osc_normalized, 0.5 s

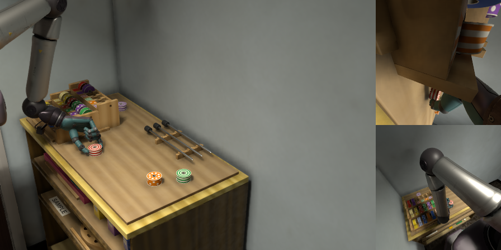R 412 -11 26, 11 -81 -57, 98 17 -7, 28, tips 15 16 124, 15 75 125, 6 44 74, -10 40 66, -21 39 59. Base. Camera -114 -1224 784, 54 70 -46, 79 -61 0

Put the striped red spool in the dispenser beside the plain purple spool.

[-0.004, 0.003, 0.133, 0.034, 0.012, 0.000, 0.75, 0.000, 0.027, -0.006, 0.001, -0.024, -0.006, 0.005, 0.000, -0.034, 0.001, -0.002, -0.027, -0.001, -0.001, -0.030, 0.000, 0.000, 0.000]
